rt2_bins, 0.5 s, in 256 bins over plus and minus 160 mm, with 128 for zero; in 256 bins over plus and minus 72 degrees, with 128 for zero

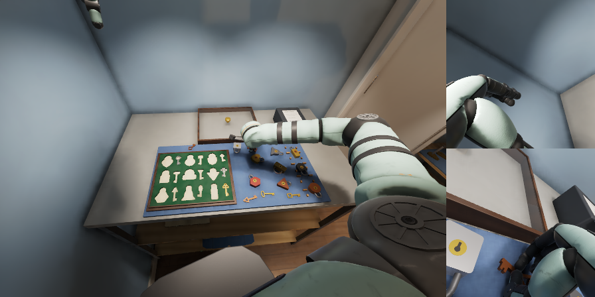R 502 -355 8, 0 0 -100, 62 -78 0, 0, tips 15 30 90, 16 43 92, 6 37 59. L 479 27 515, 13 15 -98, -98 -10 -15, 81, tips 13 10 103, 18 -89 104, 3 -90 105. Base. Head -22 45. Camera 109 -32 565, 60 -27 -75, -38 -93 3

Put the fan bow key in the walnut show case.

0 128 128 153 128 128 128 254 128 128 128 128 128 128 128 128 126 128 128 128 128 128 128 0 128 128 128 128 128 128 128 128 128 128 128 128 128 128
